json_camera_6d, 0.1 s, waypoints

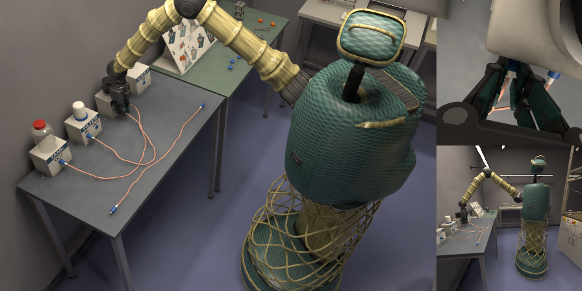R -444 -164 1815, -8 67 74, 45 -64 63, 14. Camera 1298, 5 -68 -73
{"arm": {"position": [-0.444, -0.164, 1.815], "rotation": [-0.891, -0.379, 0.250, 0.447, -0.638, 0.627], "gripper": 0.014}}

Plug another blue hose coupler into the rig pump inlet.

{"arm": {"position": [-0.452, -0.168, 1.816], "rotation": [-0.889, -0.393, 0.236, 0.447, -0.631, 0.634], "gripper": 0.001}}
